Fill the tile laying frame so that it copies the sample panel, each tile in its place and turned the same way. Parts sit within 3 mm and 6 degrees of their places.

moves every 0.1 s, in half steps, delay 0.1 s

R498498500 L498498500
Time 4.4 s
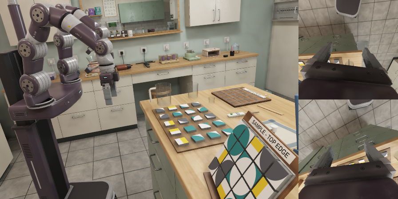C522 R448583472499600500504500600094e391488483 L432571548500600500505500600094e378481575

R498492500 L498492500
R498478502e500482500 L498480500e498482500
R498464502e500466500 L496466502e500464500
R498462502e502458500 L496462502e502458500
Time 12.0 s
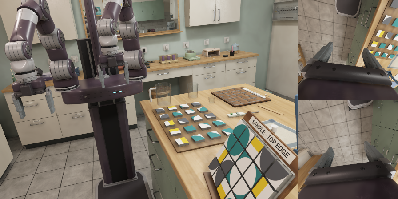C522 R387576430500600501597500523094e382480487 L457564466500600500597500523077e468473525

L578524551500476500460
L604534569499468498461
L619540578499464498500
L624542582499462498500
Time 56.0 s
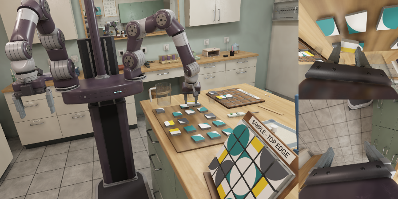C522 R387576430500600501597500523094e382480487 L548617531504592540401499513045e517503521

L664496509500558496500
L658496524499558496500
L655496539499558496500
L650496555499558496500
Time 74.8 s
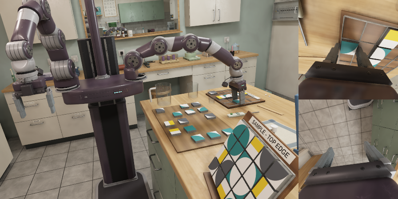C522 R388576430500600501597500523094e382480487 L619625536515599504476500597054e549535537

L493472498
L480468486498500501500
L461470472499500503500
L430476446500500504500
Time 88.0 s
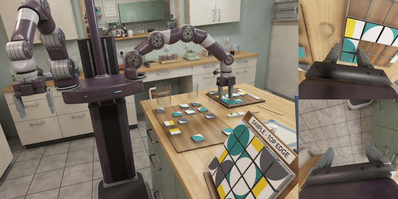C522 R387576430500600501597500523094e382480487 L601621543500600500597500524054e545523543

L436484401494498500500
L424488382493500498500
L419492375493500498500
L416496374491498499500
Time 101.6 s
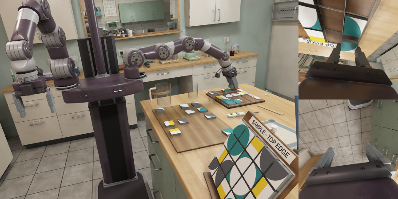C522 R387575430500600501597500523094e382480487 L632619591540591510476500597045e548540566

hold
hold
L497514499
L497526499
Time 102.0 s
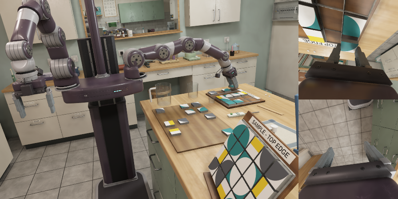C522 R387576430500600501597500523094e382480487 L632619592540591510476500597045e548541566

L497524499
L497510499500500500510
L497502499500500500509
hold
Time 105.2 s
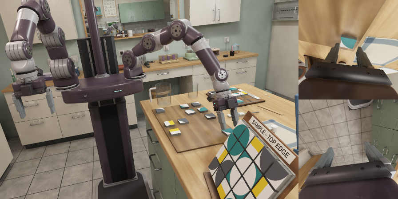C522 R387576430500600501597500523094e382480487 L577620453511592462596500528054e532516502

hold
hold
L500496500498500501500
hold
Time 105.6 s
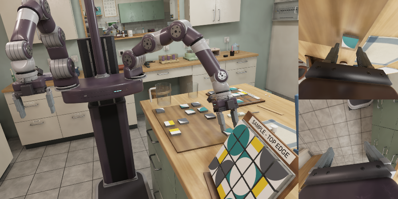C522 R387576430500600501597500523094e382480487 L576621453511591461596500527054e532516501

L499498503
hold
hold
hold
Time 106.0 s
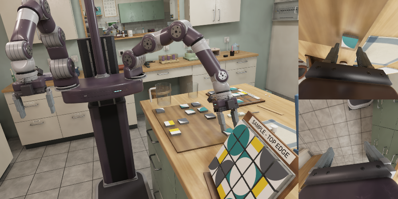C522 R387576430500600501597500523094e382480487 L577621453511591461596500527054e532517501

hold
hold
hold
hold
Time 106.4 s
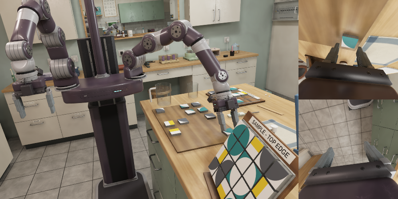C522 R387576430500600501597500523094e382480487 L577621453511591461596500527054e532517501

L496510501
L496520501
L496518501
L496508501500502500485
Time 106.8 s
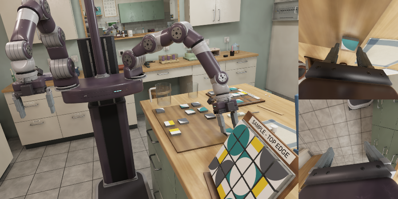C522 R387576430500600501597500523094e382480487 L576624453511591461596500527054e533518501

hold
hold
hold
L499496503
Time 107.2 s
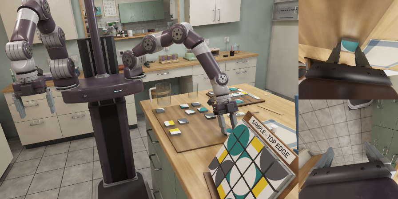C522 R387576430500600501597500523094e382480487 L576624453511591461596500526045e533519501

L499484503500498500493
L500472504500498500504
L506466521500494500500
L517470545500486500500
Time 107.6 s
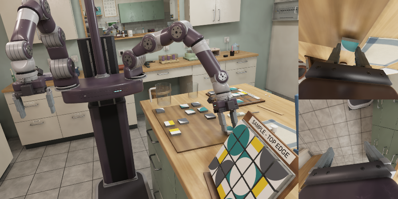C522 R387576430500600501597500523094e382480487 L577621453511591461596500528045e532517501

L538474580500472500500
L552482613500460500500
L560488633500454500500
L564492642502450499500
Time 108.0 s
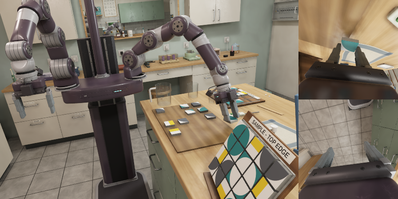C522 R387576430500600501597500523094e382480487 L586617471519591463588501548045e534512510

L566494646502448499500
L566496648502448499500
L566498648502448499500
L566498648502448499500
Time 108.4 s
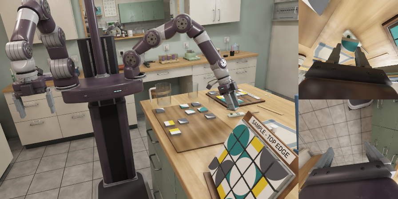C522 R387576430500600501597500523094e382480487 L598616497529591471568501573045e539510525

L566500648502448499500
L566498648502448499500
L566498648502448499500
L566498648502448499500
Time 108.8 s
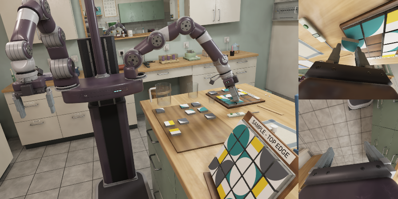C522 R387576430500600501597500523094e382480487 L614616532538592486533501594045e543513539

L567498650501448497500
L564500649503448497500
L560504638504452499500
L552506622502456499500
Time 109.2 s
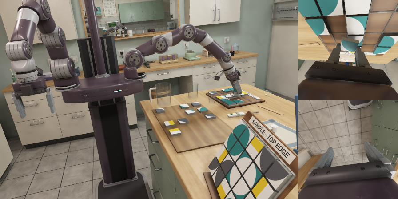C522 R387576430500600501597500523094e382480487 L627617562540592500497501600045e547523552

L538506592501468497500
L526506561503478497500
L512504532
hold
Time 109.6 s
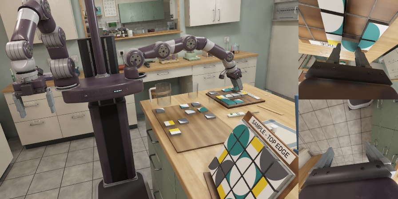C522 R387575430500600501597500523094e382480487 L635618579539592509477500597045e550538559

L499500503500498500500
hold
hold
hold
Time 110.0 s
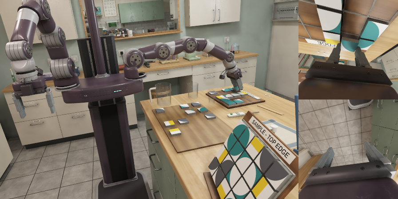C522 R387576430500600501597500523094e382480487 L635619580539592510476500597045e550541560

L497498499
hold
hold
hold
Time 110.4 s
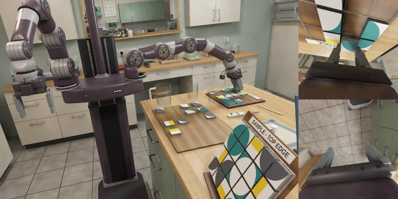C522 R387576430500600501597500523094e382480487 L635619579539592510476500597045e550541560

L498506501
L500514500
L500514500
L500506500499500498510
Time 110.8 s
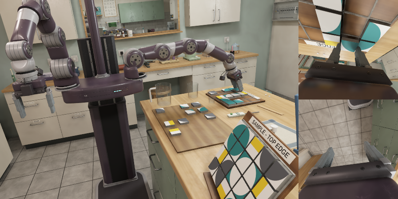C522 R387576430500600501597500523094e382480487 L636621579539592510476500597045e550543560

L498500501499500498509
hold
hold
L497496499
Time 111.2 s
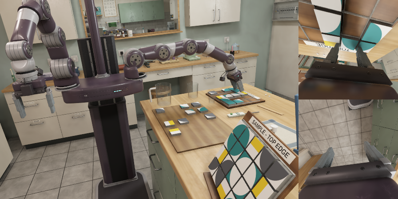C522 R387576430500600501597500523094e382480487 L636622579540591509476500597054e550543560

L497484499
L495472498500502500500
L485472484501510502500
L470480467499520503500
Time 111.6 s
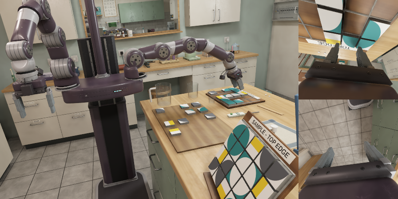C522 R387576430500600501597500523094e382480487 L635619579540591509477500597054e550541560

L447486437500538504500
L425492413500554506500
L408496396499564509500
L398498394500568511500
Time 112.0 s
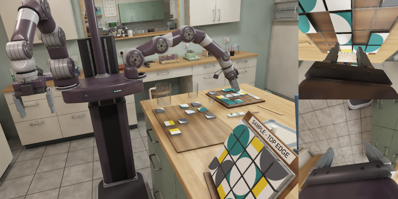C522 R387576430500600501597500523094e382480487 L624617565538593498507499600054e547525556

L393498396502570510500
L391498401502570510500
L384498406504570509500
L380500412504570509500
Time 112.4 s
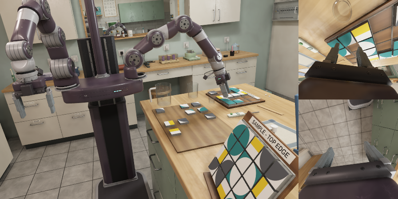C522 R387576430500600501597500523094e382480487 L602617543527595484553499585054e541511549

L376502418505570509500
L376504424505568509500
L381510432507564508500
L391514441507558506500
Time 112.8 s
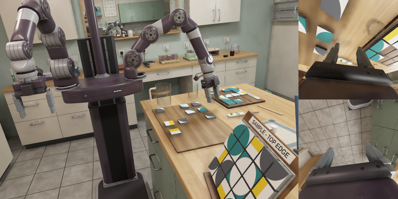C522 R387576430500600501597500523094e382480487 L577618527513597479587499550054e535503541

L418516459504544505500
L445514474501530504500
L472510487
L485504495500506500500
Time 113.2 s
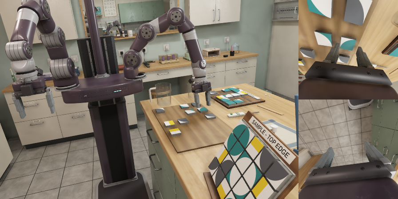C522 R387576430500600501597500523094e382480487 L562621519505598480597500523054e532501535

hold
L498498501
hold
hold
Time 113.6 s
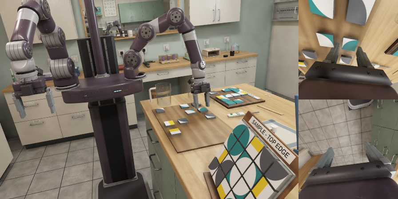C522 R387576430500600501597500523094e382480487 L561622518505598480597499522054e531502534

L501510502
L501520504
L501518504
L501508504500500500485
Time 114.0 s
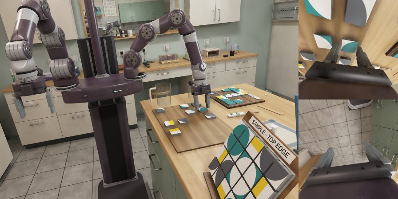C522 R387576430500600501597500523094e382480487 L562624519505598480597500522054e533504534

hold
L498498501
hold
L498496501500500500493
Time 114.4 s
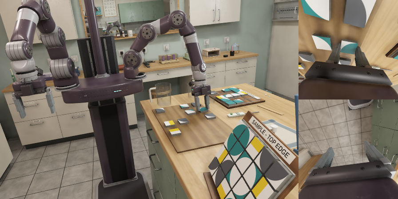C522 R387576430500600501597500523094e382480487 L562625519505598480597500522045e533505534

L499486503500500500504
L503474503500498500500
L517468511500488500500
L540468519500476500500
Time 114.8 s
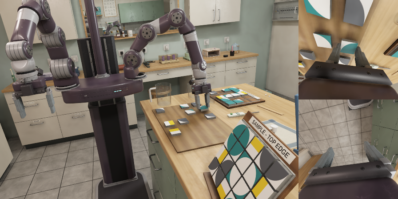C522 R387576430500600501597500523094e382480487 L563622519505598480597500524045e533503534

L578474534500456500500
L608482550500438500500
L625488567500426500500
L626492580499420498500
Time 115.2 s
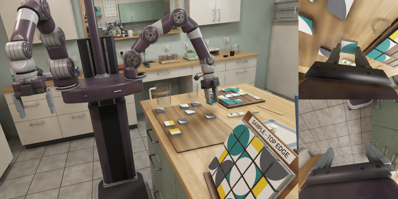C522 R387576430500600501597500523094e382480487 L581617527511598483583501556045e535503538

L617494592501418497500
L608496602501418497500
L597498612501418497500
L586500621501418497500
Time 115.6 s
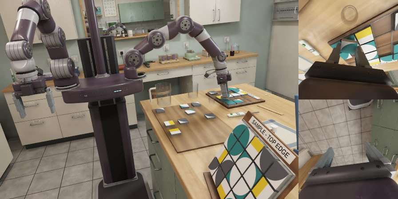C522 R387576430500600501597500523094e382480487 L602617544517598490545501589045e542512547

L571504622503424497500
L559506612503432497500
L542508585501448497500
L524508557502466499500
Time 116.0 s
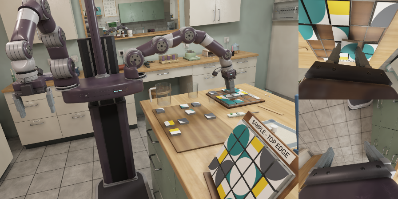C522 R387575430500600501597500523094e382480487 L619618571520598502487500599045e547527556

L512506530502484499500
L504502511501494497500
hold
L497500499
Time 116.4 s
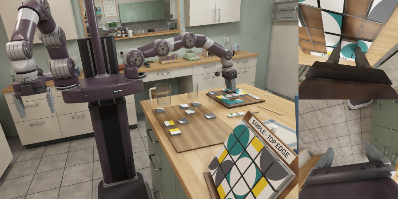C522 R387576430500600501597500523094e382480487 L622619576520598505476500597045e549534559

hold
hold
hold
L497508499
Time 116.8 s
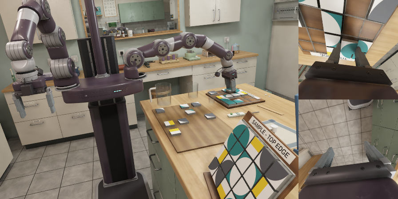C522 R387576430500600501597500523094e382480487 L622620576521598505476500597045e549534559

L497516499
L497514499
L500506500500500500510
L498500501500500500509
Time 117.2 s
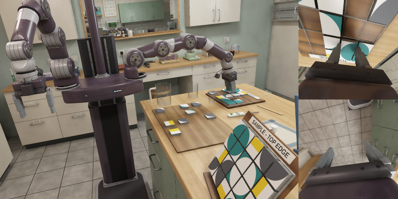C522 R387576430500600501597500523094e382480487 L622622576520598505476500597048e549536559

hold
hold
L498496501
L499484498
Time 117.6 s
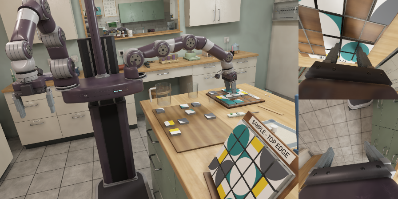C522 R387576430500600501597500523094e382480487 L622623576520598505476500597054e549537559

L498472494
L492472475500494500500
L483480451499486503500
L465488415499476503500
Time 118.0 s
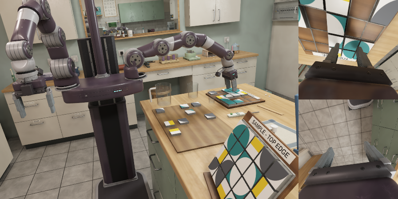C522 R387575430500600501597500523094e382480487 L621618573520598506473500596054e549533558

L444492389499466503500
L425494379498460505500
L410496380498456505500
L403498388498456505500
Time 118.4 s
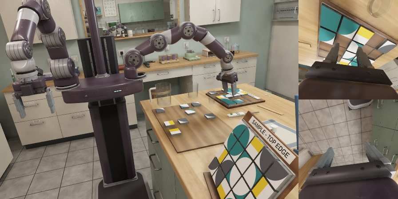C522 R387576430500600501597500523094e382480487 L609617550516598509450500587054e546520546

L397498394496456506500
L391498403496456506500
L386498407495454504500
L380498413495454504500
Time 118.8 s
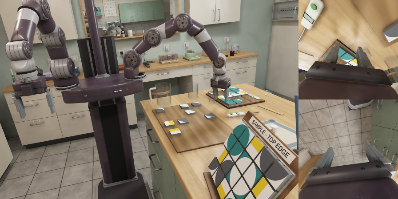C522 R387576430500600501597500523094e382480487 L588617528511599512425500567054e539509531

L376498419495456504500
L371498423495456504500
L368500427493454505500
Re500502500 L366500432493454505500e454472447
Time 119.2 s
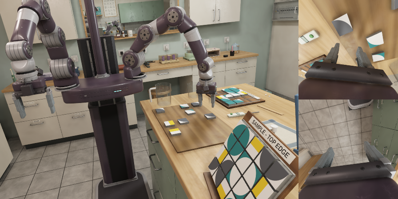C522 R387576430500600501597500523094e382480487 L563618511506599511408501539054e529501519

L365500435495456504500
L363502435494456502500
L364506437494456502500
L373510444494458502500
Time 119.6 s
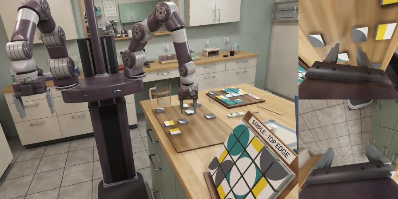C522 R387576430500600501597500523094e382480487 L539618498502600509401501512054e517496508

L387514452494464502500
L415516464494472502500
L444516477496482501500
L470512490497490503500
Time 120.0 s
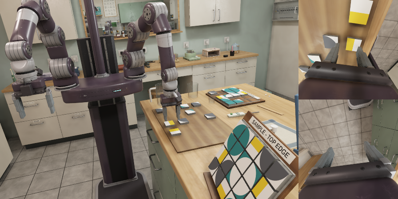C522 R387576430500600501597500523094e382480487 L515621487500600506401501485054e505496498

L488506496
hold
hold
L499500503
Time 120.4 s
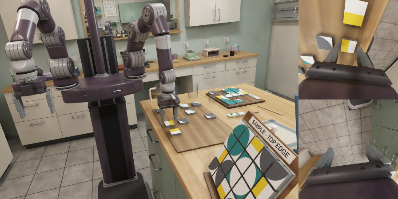C522 R387576430500600501597500523094e382480487 L512622486499600505402500482054e504497496

hold
L498502501
L500512500
L500522500
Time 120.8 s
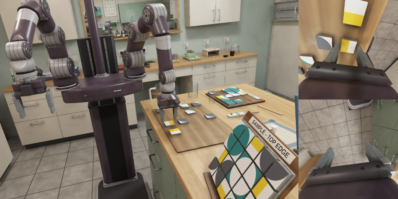C522 R387576430500600501597500523094e382480487 L512623486499600505402500482054e504498496

L499520503
L498510501499500498485
hold
hold
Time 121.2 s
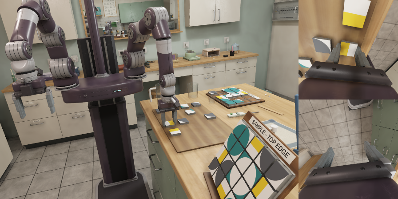C522 R387576430500600501597500523094e382480487 L512627486499600505402500482046e505501494

L501498502
L501496502500500500493
L501486502500500500504
L501474504500502500500
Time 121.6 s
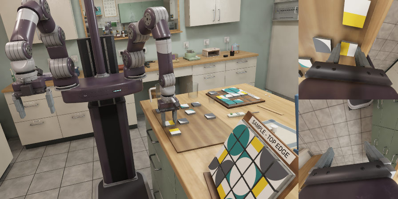C522 R387576430500600501597500523094e382480487 L512626486499600505402500482045e505501494

L515468516500508500500
L535468534500514500500
L569474555500526500500
L599482571500538500500
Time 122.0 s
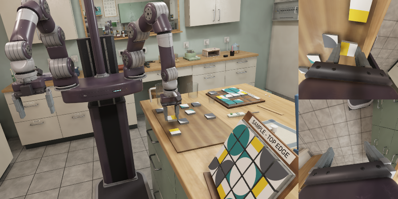C522 R387576430500600501597500523094e382480487 L516621489500600505401500487045e506496499

L627488577502546499500
L644490577502548499500
L654492575502550499500
L657496572501550497500
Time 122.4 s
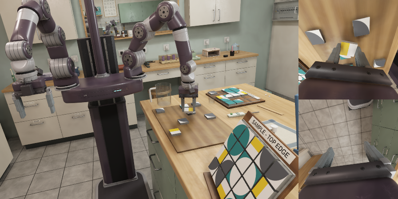C522 R387576430500600501597500523094e382480487 L544618506500600504402499522045e520495513

L658498569501550497500
L656498570500550496500
L650498577500550496500
L641498587500550496500
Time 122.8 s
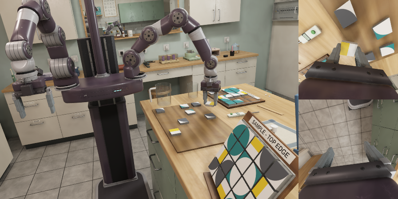C522 R387576430500600501597500523094e382480487 L576618520502600503417500555045e534503526

L623498602501550497500
L603498621501550497500
L577500644501550497500
L554502661500550496500
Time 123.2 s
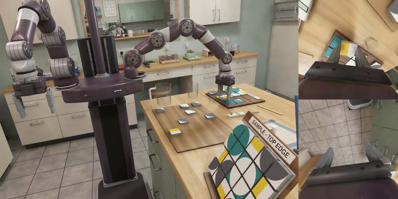C522 R388576430500600501597500523094e382480487 L601618542503600502442500581045e544515539

L528504671501546497500
L510506668501540497500
L498510632502530499500
L494508590502520499500
